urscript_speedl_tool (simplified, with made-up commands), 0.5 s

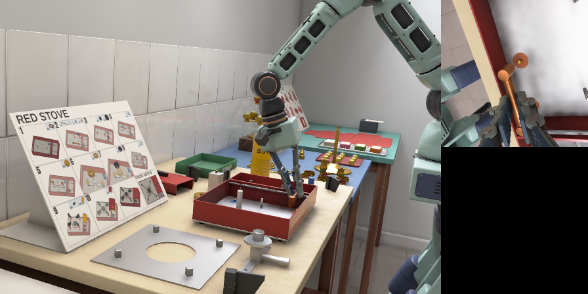R 218 330 1179, 36 93 0, -87 34 36, 11. Base. Camera 1236, 2 19 98, 100 -8 0

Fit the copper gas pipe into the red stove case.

speedl(in_tool([-0.002, 0.018, 0.026, 0.00, 0.01, 0.00]), a=5)
rq_move(255)
set_base([0.000, 0.000, 0.000])
